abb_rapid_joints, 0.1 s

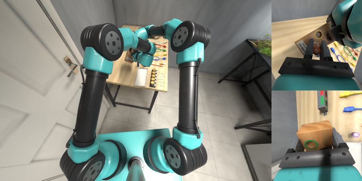R joints -8 49 70 148 -18 45, 841 -54 1021, 71 18 -68, -15 -91 -39, 75. L joints -33 55 84 74 -67 133, 719 -39 1011, 86 43 -29, 49 -85 18, 21. Camera 40 -6 1488, 54 -4 -84, -8 -100 0
T_ROB_R: MoveAbsJ [-8.4,49.5,70.4,148.2,-18.4,44.9], vmax, fine, tool0;
T_ROB_R: g_MoveTo 74.9;
T_ROB_L: MoveAbsJ [-33.2,54.9,83.8,74.2,-67.4,133.1], vmax, fine, tool0;
T_ROB_L: g_MoveTo 21.1;

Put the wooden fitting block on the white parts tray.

T_ROB_R: MoveAbsJ [-8.4,49.4,70.5,148.9,-18.6,44.4], vmax, fine, tool0;
T_ROB_R: g_MoveTo 65.0;
T_ROB_L: MoveAbsJ [-33.0,55.1,83.8,73.7,-67.5,133.6], vmax, fine, tool0;
T_ROB_L: g_MoveTo 0.0;
